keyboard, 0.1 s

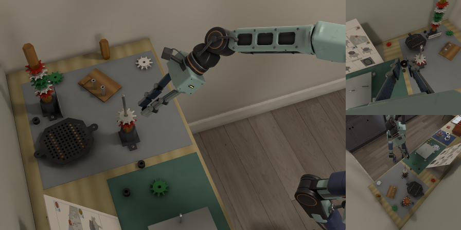R -70 1055 752, -69 70 -20, -28 1 96, 22. Base. Camera 2111, 0 83 56, 100 0 0

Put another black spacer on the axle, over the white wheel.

> a14 r6 w12 e3 x7
